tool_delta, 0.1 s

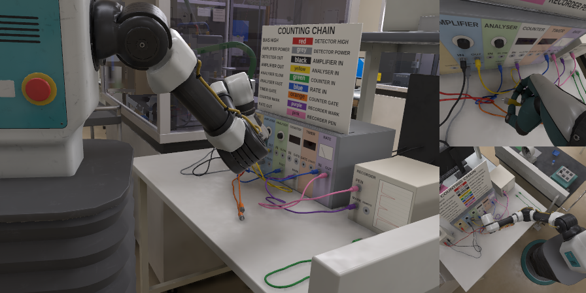R 104 339 1152, -29 93 22, 93 33 -17, 2, tips 18 34 106, 19 57 108, 7 45 63, -10 43 56, -22 42 51. Base. Camera 1266, 1 27 96, 100 -3 0

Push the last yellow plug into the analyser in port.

R519509502494519523498t501505497i501494497m500500500r500500500l501499501 B500500500
